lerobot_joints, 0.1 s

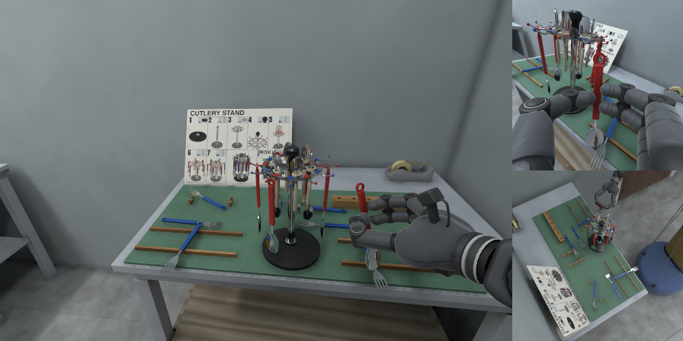R joints 7 86 -78 117 44 9 138, 515 -453 195, 83 48 -28, 54 -83 14, 5, tips 0 -15 159, 15 13 160, -15 13 160. Torso joints 895. Base. Camera 76 -320 504, 88 16 -44, 15 -99 -5
{"j1.pos": 7.1, "j2.pos": 86.5, "j3.pos": -77.9, "j4.pos": 117.1, "j5.pos": 43.5, "j6.pos": 8.5, "j7.pos": 137.6, "grip.pos": 4, "thumb_x.pos": 0.0, "thumb_y.pos": -14.8, "thumb_z.pos": 158.9, "index_x.pos": 15.2, "index_y.pos": 13.0, "index_z.pos": 159.9, "middle_x.pos": -15.2, "middle_y.pos": 13.2, "middle_z.pos": 159.9, "t1.pos": 895.5, "forward.pos": 0.0, "left.pos": 0.0, "turn_left.pos": 0.0}

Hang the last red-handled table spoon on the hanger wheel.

{"j1.pos": 5.6, "j2.pos": 79.7, "j3.pos": -82.4, "j4.pos": 115.4, "j5.pos": 54.3, "j6.pos": 13.6, "j7.pos": 138.1, "grip.pos": 0, "thumb_x.pos": 0.0, "thumb_y.pos": -9.2, "thumb_z.pos": 155.7, "index_x.pos": 15.2, "index_y.pos": 8.3, "index_z.pos": 157.7, "middle_x.pos": -15.2, "middle_y.pos": 9.4, "middle_z.pos": 158.0, "t1.pos": 895.8, "forward.pos": -0.1, "left.pos": -0.1, "turn_left.pos": 0.0}
